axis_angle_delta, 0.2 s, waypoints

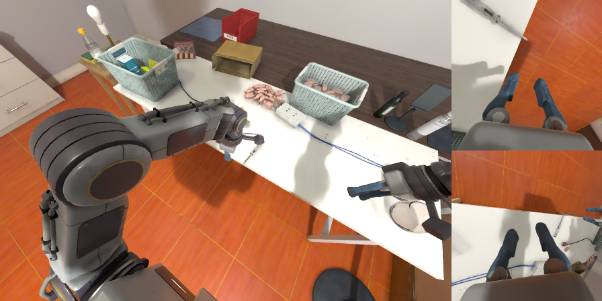R 479 -188 183, -22 39 -89, -43 78 45, 30. L 439 167 94, -1 0 -100, -98 -20 1, 26. Base. Camera 216 37 558, 42 28 -87, 55 -83 0

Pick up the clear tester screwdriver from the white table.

right position: 0.6 -0.7 0.4; rotation: 0.55 0.14 0.83 1.6
left position: 2.6 -1.9 -0.6; rotation: 0.00 -0.02 1.00 27.0
